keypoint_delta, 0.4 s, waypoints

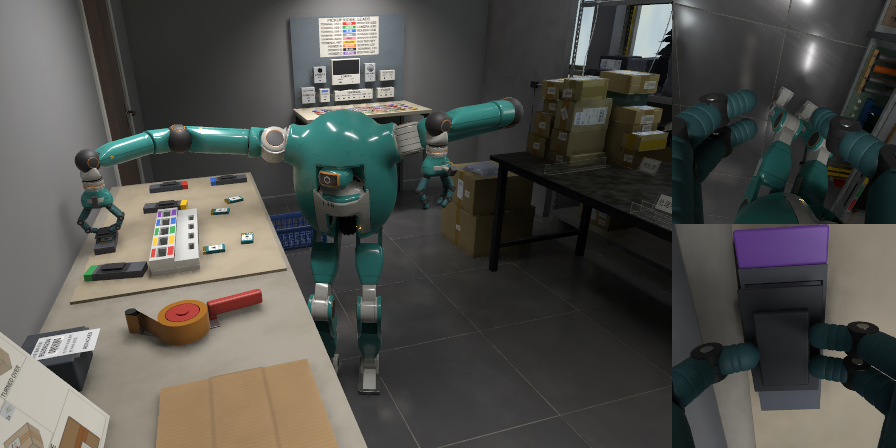R -761 589 1413, -1 100 0, 95 1 33, 30, tips 0 -24 129, 12 23 130, -12 23 130. L 274 500 1345, 0 100 0, -91 0 -41, 38, tips 0 28 145, 12 -27 146, -12 -27 146. Base. Camera 637, -1 38 92, 100 3 0

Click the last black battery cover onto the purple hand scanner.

R503514499514501504487500495t500502499i500498500m500498499 L500500500496500498504500502t500500500i500500500m500500500 B500500500
